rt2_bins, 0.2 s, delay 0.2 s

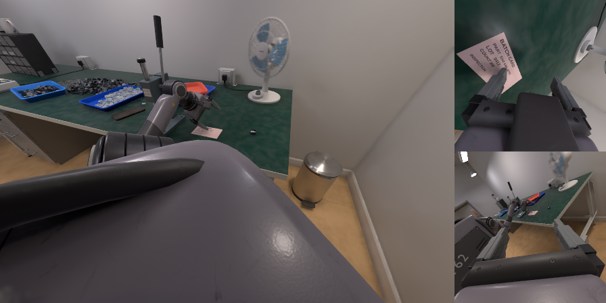R 408 -54 235, -8 99 -7, 93 5 -36, 94. L 298 657 61, 64 21 -74, 70 23 68, 94. Camera 95 76 395, 33 68 -66, 90 -44 0

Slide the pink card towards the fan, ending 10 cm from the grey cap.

0 128 128 128 128 128 128 0 128 128 123 128 128 128 0
